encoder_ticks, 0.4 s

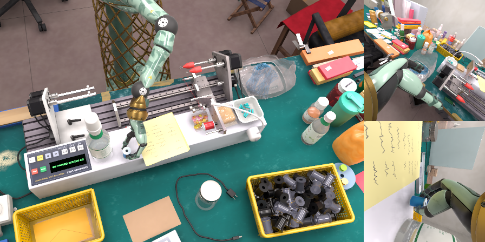R joints 94 15 -66 77 -44 21 55, 357 -605 157, -30 -64 -71, 91 -42 1, 20, tips 13 23 104, 18 56 106, 4 56 105. L joints 140 65 46 139 71 28 -54, 365 65 297, 0 -86 -51, -95 -16 26, 81, tips 13 10 103, 18 -89 104, 3 -89 105. Torso joints 678. Camera 634 -927 1212, -15 43 -89, 87 48 8
3121,2213,1300,2930,1542,2288,2678,20,13,23,104,18,56,106,4,56,105,3646,2782,2570,3628,2851,2368,1431,81,13,10,103,18,-89,104,3,-89,105,678

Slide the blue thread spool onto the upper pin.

3232,2233,1315,2974,1516,2359,2689,5,15,39,100,17,44,102,4,51,104,3646,2782,2570,3628,2851,2369,1430,81,13,10,103,18,-89,104,3,-89,105,678
